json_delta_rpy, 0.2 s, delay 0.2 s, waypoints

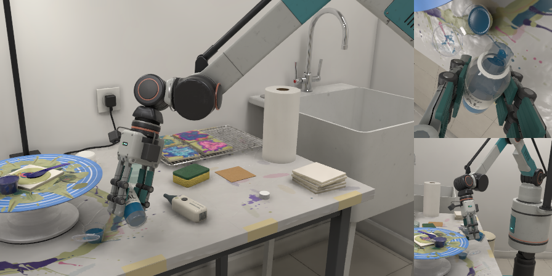R 495 593 86, -20 38 -90, 14 -90 -41, 40. Camera -336 911 534, 80 -50 -32, -53 -85 0

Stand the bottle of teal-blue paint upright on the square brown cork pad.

{"arm": {"position": {"x": 43.2, "y": -99.4, "z": 22.0}, "rotation": {"roll": -7.3, "pitch": -13.7, "yaw": -10.8}, "grip": 0.32}}
